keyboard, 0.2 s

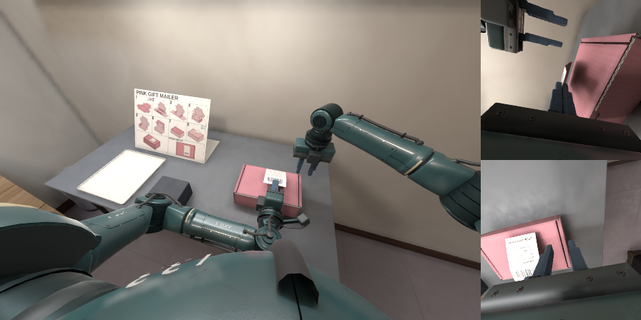R 226 421 382, 0 100 0, 97 0 -25, 30. L 118 436 333, 26 15 95, -3 99 -14, 0. Base. Head 14 44. Camera 564, 0 69 72, 100 0 0

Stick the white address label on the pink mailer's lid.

R> a5 w1 L> d1 f3 s1
